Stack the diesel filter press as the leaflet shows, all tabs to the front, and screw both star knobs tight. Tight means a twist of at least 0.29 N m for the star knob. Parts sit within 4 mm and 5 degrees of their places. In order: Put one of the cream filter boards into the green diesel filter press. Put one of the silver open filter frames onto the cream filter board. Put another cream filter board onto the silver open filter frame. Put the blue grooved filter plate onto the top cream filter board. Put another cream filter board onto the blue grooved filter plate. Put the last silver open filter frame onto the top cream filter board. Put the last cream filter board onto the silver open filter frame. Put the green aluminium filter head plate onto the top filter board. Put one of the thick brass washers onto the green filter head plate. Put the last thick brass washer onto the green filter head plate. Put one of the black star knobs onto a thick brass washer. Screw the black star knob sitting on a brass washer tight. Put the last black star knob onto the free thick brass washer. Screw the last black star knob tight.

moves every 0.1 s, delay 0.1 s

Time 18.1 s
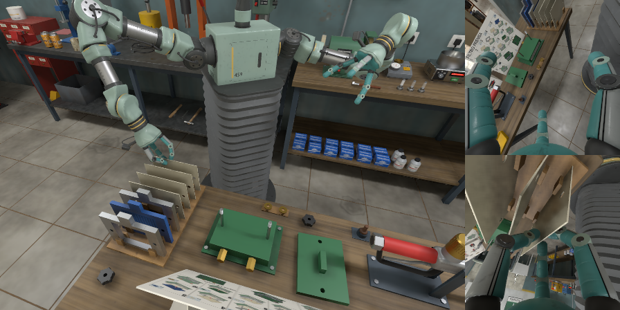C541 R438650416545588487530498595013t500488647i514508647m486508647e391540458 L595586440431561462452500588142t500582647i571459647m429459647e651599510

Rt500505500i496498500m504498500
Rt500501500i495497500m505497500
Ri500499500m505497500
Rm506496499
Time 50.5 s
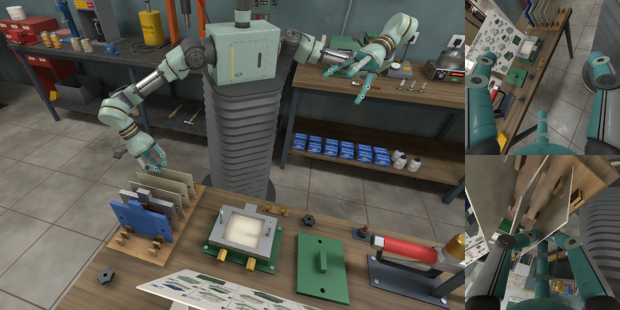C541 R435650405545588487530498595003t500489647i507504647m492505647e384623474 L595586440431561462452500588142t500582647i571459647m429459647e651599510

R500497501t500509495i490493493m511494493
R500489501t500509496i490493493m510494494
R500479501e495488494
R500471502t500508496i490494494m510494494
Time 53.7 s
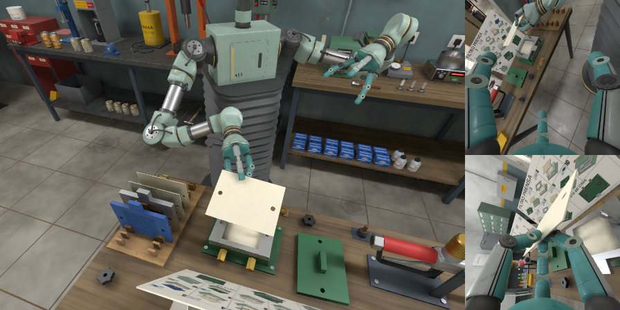C541 R507628370515519403508598520000t500491646i506504646m494504646e431634431 L596586440430561462452500588142t500582647i571459647m429459647e651599510

R499534505474498504500
R499536507477498504500
R499535507481498503500
R499525506488498502500
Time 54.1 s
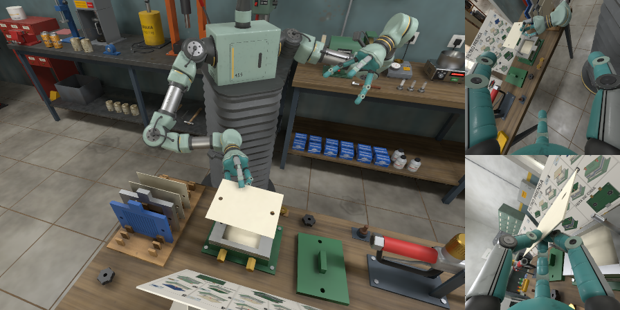C541 R507638371516494401503600495000t500491646i506504646m494504646e428639437 L596586440430561462452500588142t500582647i571459647m429459647e651599510

R499514504
R499504502
hold
hold
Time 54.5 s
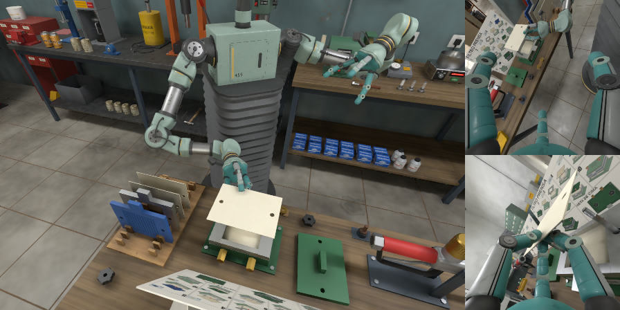C541 R508643372518487402502599487000t500491646i506504646m494504646e428641439 L596586440430561462452500588142t500582647i571459647m429459647e651599510

hold
hold
hold
R498498500
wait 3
R499510502500500499500
R499521502
R499528503
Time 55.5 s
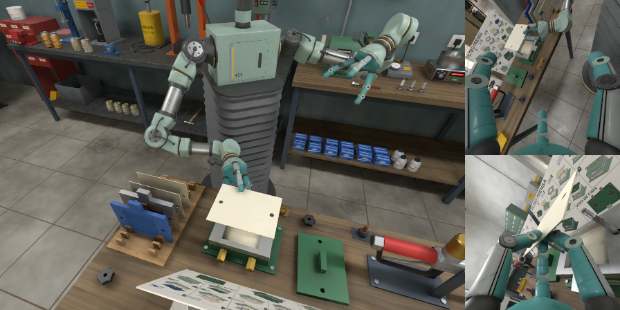C541 R507643372518487402502599487000t500491646i506504646m494504646e428641439 L596586440430561462452500588142t500582647i571459647m429459647e651599510

R499526502
R499520501502500499500
R499517501505500500500
R499515501511500501500
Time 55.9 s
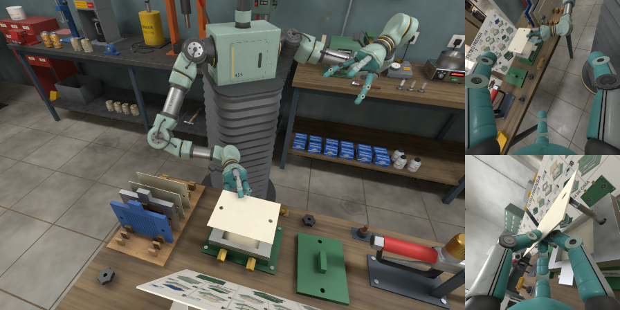C541 R507652372518487402503599487000t500491646i506504646m494504646e429644442 L596586440430561462452500588142t500582647i571459647m429459647e651599510

R499516501517500502500
R499516501522499502500
R499516501525499502500e495490492
R499514501526499502500e496488490
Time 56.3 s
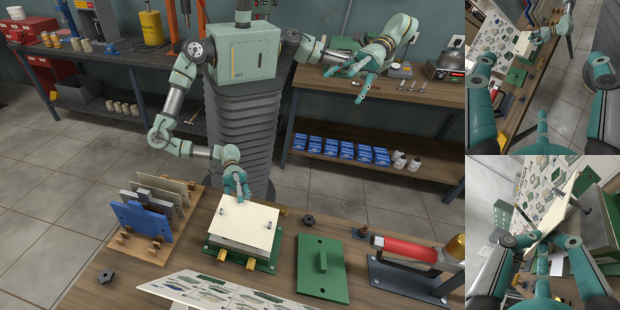C541 R507658372518502402502600502000t500491646i506504646m494504646e428644442 L596586440430561462452500588142t500582647i571459647m429459647e651599510

R499513501526499502500e498487488
R499511501525499502500
R499508501522499502500
R499505501516499501500
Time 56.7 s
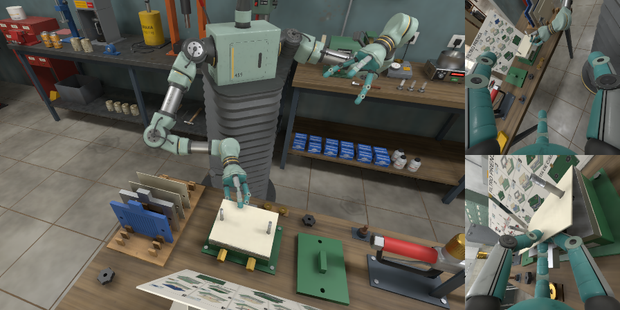C541 R507663373518529406500596529000t500491646i506504646m494504646e427641439 L596586440430561462452500588142t500582647i571459647m429459647e651599510

hold
R499500501504500500500
hold
hold
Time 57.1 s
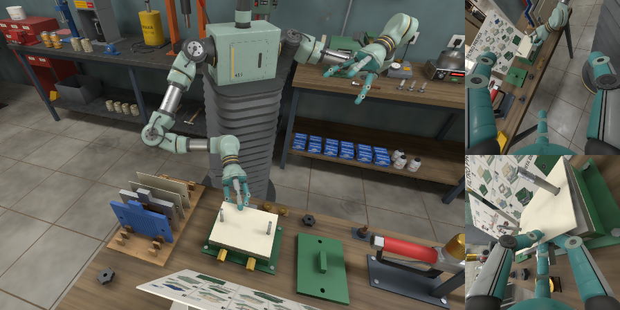C541 R507665373519542411499591542000t500491646i506505646m494505646e427638437 L596586440430561462452500588142t500582647i571459647m429459647e651599510

hold
Ri491493493
R500499502t500500498i498497496m502497497
Rt500487500i511505499m489505500
R500499503t500484501i520511501m480511501
R500499504t500480501i522512502m480511502
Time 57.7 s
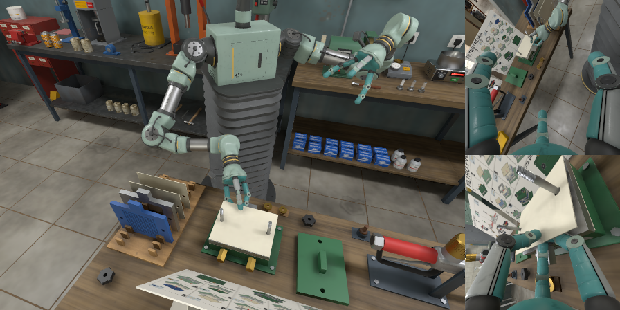C541 R507665373519542411499591542004t500487645i507505645m492505645e427639437 L596586440430561462452500588142t500582647i571459647m429459647e651599510

R500500505i521514502
R500501507t500493500i517514501
R501502511i514513501m496502500
R502503518i512513501m499501499
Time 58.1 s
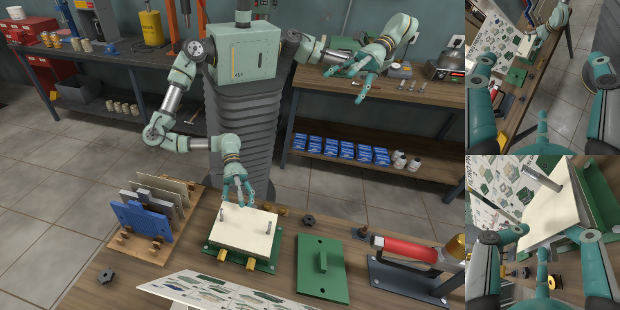C541 R508664374519542411498591542045t500468647i526509645m473515647e427639437 L596586440430561462452500588142t500582647i571459647m429459647e651599510

R503502524i509512502
R500497527504501499500i506513502
R493488523508503498500i503512502m500501501
R479475511514506498500i497507501m500501501
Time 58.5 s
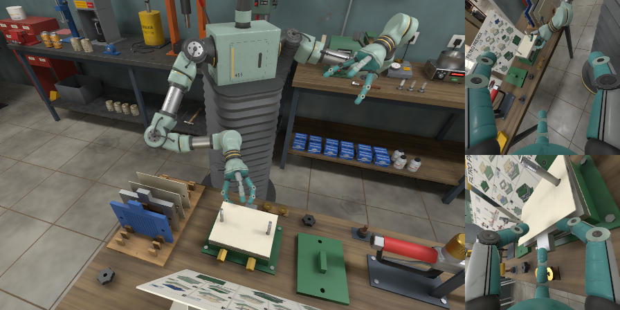C541 R509664380518543411498590543053t500468647i535516646m472515646e428642439 L596586440430561462452500588142t500582647i571459647m429459647e651599510

R465464499519507498500i492497500
R454458489522508498500i492493500
R447456483524508498500
R444457481525508498500
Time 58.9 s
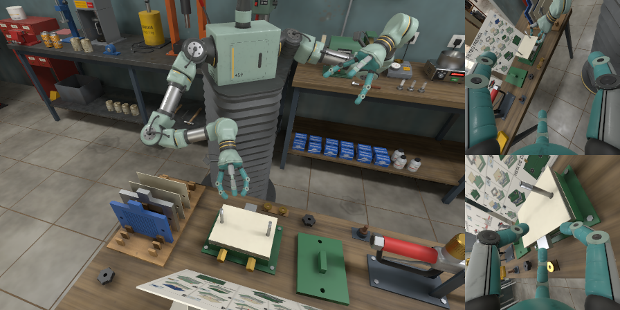C541 R501656382514557419503582558051t500468647i531520647m472516647e424638438 L596586440430561462452500588142t500582647i571459647m429459647e651599510

R442459480525508499500
R440461479525508499500
R439463478525508500500
R437466478526508499500
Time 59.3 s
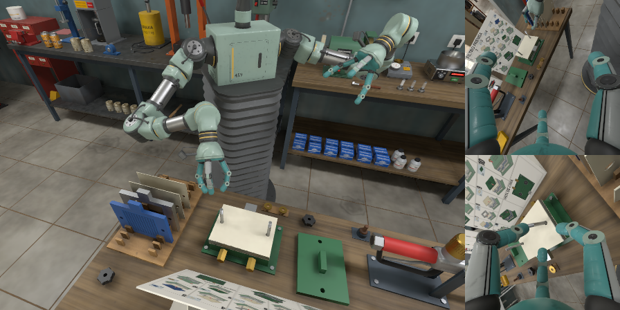C541 R483644376508576435511564576049t500468647i528516647m472516647e414623433 L596586440430561462452500588142t500582647i571459647m429459647e651599510

R436468478526508499500
R434472478526508499500
R433476477525508500500
R432481477525508501500
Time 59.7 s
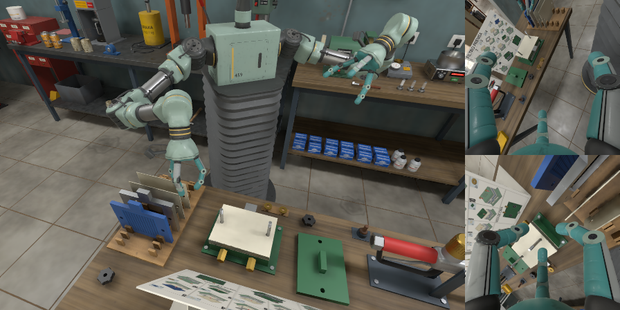C541 R463635369504591458518541589049t500468647i528516647m472516647e406607431 L596586440430561462452500588142t500582647i571459647m429459647e651599510

R432487478525507501500
R434496481524507501500
R439505484522507501500
R454515489517506501500
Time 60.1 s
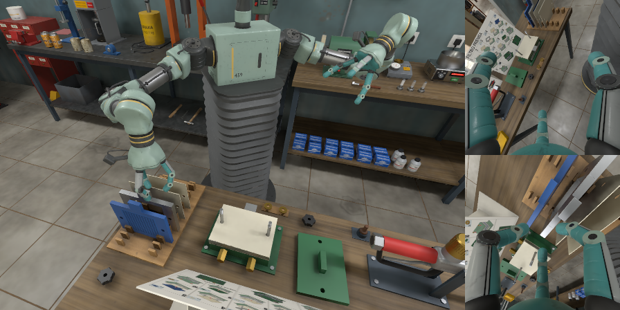C541 R442631363502599484526515595049t500468647i528516647m472516647e406597429 L596586440431561462452500588142t500582647i571459647m429459647e651599510

R470520495511504501500
R485517499
hold
R498503501500500501500
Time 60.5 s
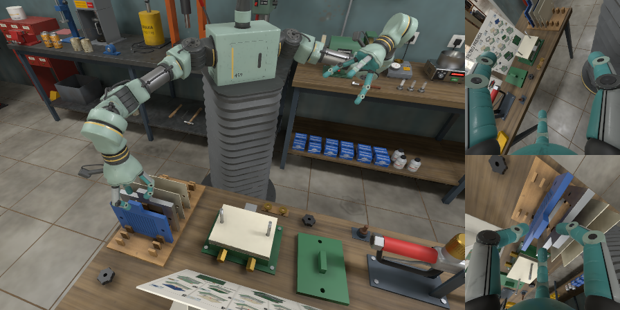C541 R429636360501600499530500595049t500468647i528516647m472516647e409596426 L595586440431561462452500588142t500582647i571459647m429459647e651599510

R500499501500500501500
hold
hold
R501508501t500504500i496498500m504497500
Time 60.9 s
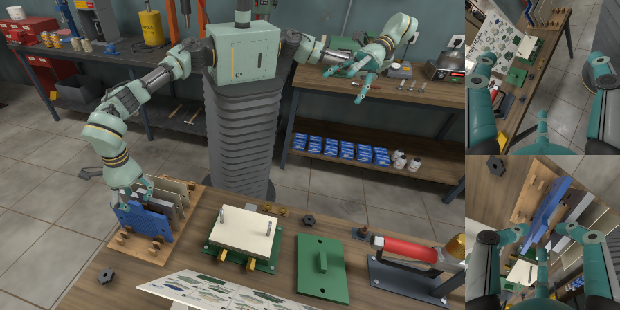C541 R429637360500600500531500595049t500468647i528516647m472516647e409596426 L595586440431561462452500588142t500582647i571459647m429459647e651599510

R502517501t500505500i495497500m505497500
R502527501t500505500i495497500m505497500
R501531501t500505500i495497500m505497500
R501530501t500505500i495497500m505497500
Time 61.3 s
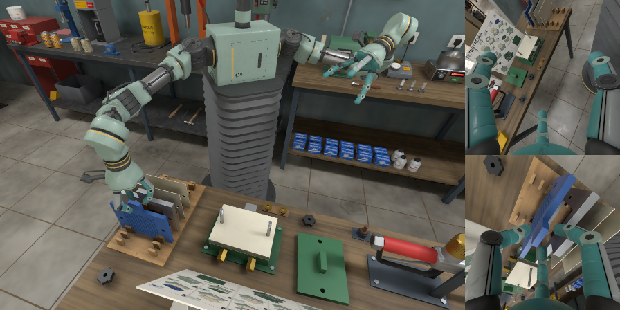C541 R429642360500600500531500595039t500472647i524514647m476514647e410598426 L595586440431561462452500588142t500582647i571459647m429459647e651599510

R500526501t500505500i495497500m505497500
R500517501t500505500i495497500m505497500
Rt500505500i495497500m505497500
Rt500505500i495497500m505497500
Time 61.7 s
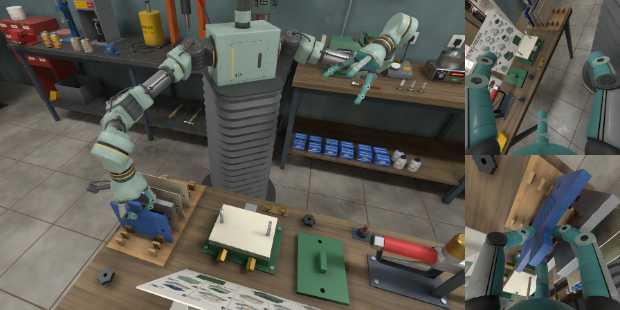C541 R430651360500600500531500595026t500478647i518511647m482510647e410603427 L595586440431561462452500588142t500582647i571459647m429459647e651599510

Rt500505500i495497500m505497500
Rt500505500i494497499m506497499
Rt500501500i498499499m502498499
Rt500509495i488492493m512492493
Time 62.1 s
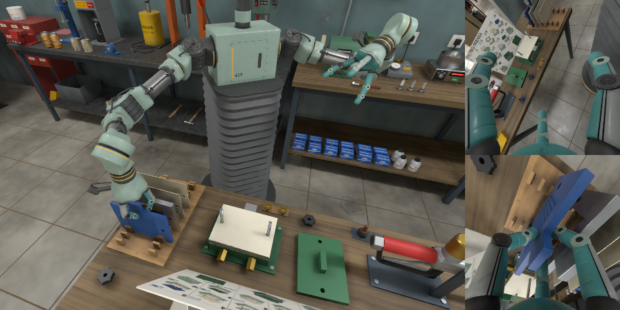C541 R429651360500600500531500595016t500483647i513508648m487508648e410604427 L595586440430561462452500588142t500582647i571459647m429459647e651599510

Rt500518490i479486485m521486485
Rt500524485i475483480m526483479
Ri482484484m519484483
Rt500525486i482484485m518484485
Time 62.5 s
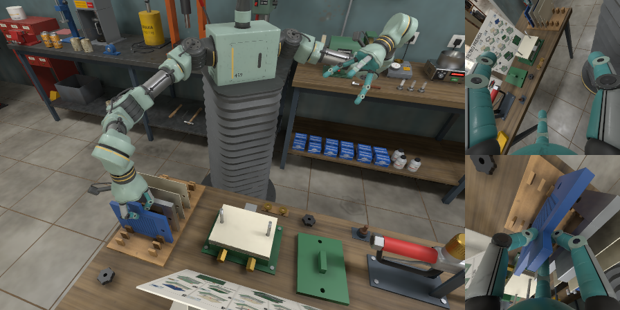C541 R429652360500600500531500595006t500484646i506506644m494506644e410604427 L595586440431561462452500588142t500582647i571459647m429459647e651599510

Rt500523487m517483485
Ri483483485
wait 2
Rt500524486i484482485m516482485
hold
R501497503
Ri485482486m515481486e505503497
hold
R501497502
Rt500525485i486482486m514481486
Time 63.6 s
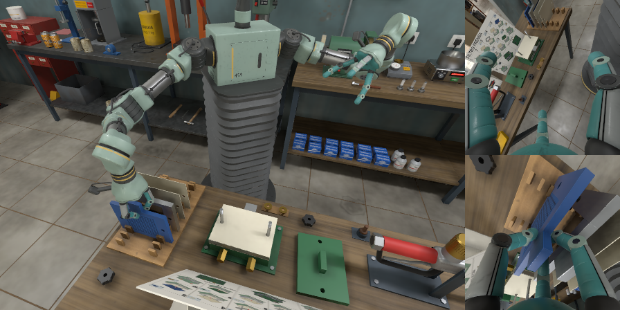C541 R430652360500600500531500595006t500484646i506506644m494506644e410604427 L595586440431561462452500588142t500582647i571459647m429459647e651599510

hold
hold
R501487501i487481487m513481486
R501477501
R501466501
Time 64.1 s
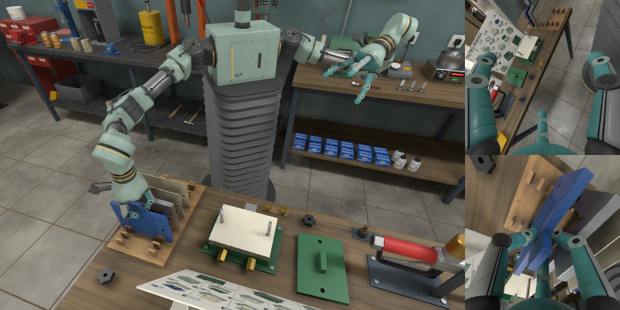C541 R430651360500600500531500595006t500484646i506506644m494506644e410605427 L595586440431561462452500588142t500582647i571459647m429459647e651599510

R502461501498500501500t500526484i488481487m512481487
R509461500492500503500
R517468498485500505500
R525476497479500507500i489481488m511480488
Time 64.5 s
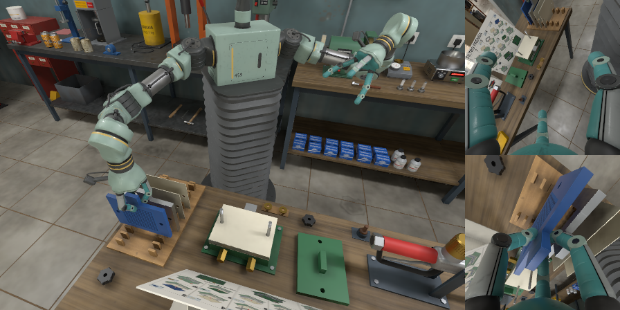C541 R431641359498600496531504595006t500484646i506505644m494505644e410600427 L595586440431561462452500588142t500582647i571459647m429459647e651599510

R530484497475500508500
R532489499474499508500t500524486i478486481m522486481
R534491500474499508500
R536493502474499507500
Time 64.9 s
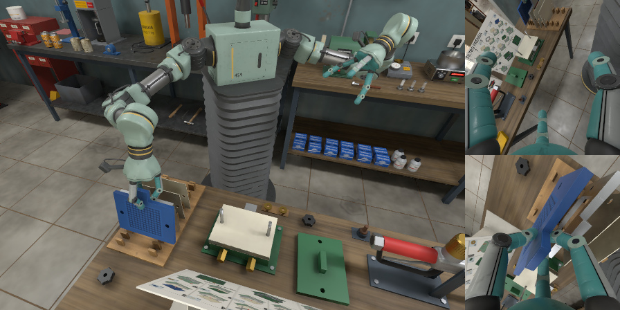C541 R439637357490595472529530591006t500484646i506506644m495506644e407601429 L595586440431561462452500588142t500582647i571459647m429459647e651599510

R539495504474499507500i479485482m521485482
R541497505474499507500
R543498507474500508500e519526496
R545499509474500508500e524530495
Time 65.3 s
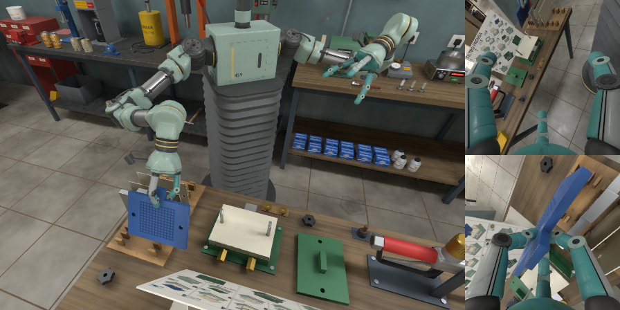C541 R451636357483583447524556580006t500484646i505506644m495507644e408607430 L595586440431561462452500588142t500582647i571459647m429459647e651599510

R547500510473500508500
R549500512473499508500
R552501513473499508500
R554501515473499507500
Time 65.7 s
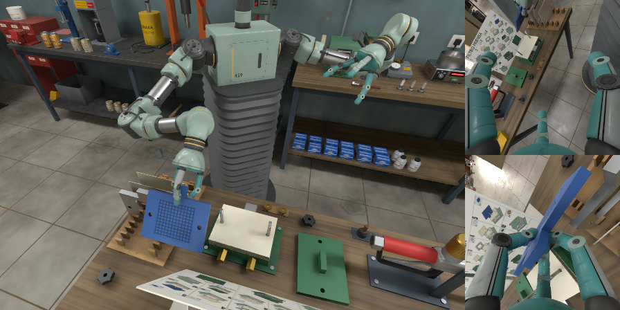C541 R465637358476564427518577561006t500484646i505507644m495507644e415616429 L595586440430561462452500588142t500582647i571459647m429459647e651599510

R556503517473500507500
R558503518473500507500
R560504519472500508500
R562504519472500508500
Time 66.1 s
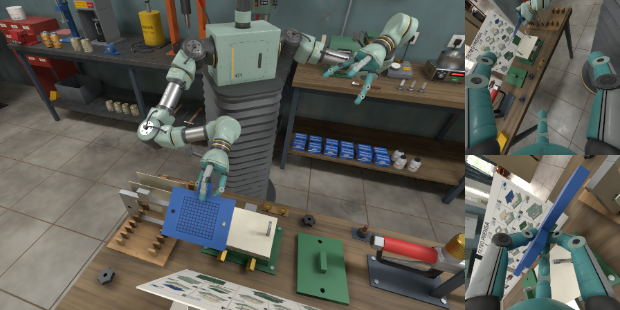C541 R482638362472540413511592539006t500484646i505507644m495507644e429628428 L596586440431561462452500588142t500582647i571459647m429459647e651599510

R563504519472500508500
R563503517472500508500
R561503515473500508500
R553504512476500507500
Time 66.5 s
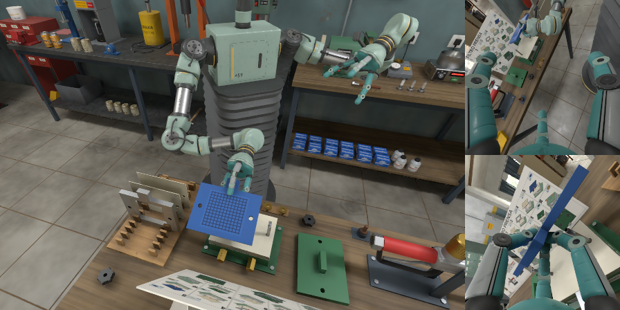C541 R502640366469512406503599512007t500484647i505507644m495507644e448637428 L596586440430561462452500588142t500582647i571459647m429459647e651599510

R542504508480500505500e544503501
R526503505486499503500
hold
hold
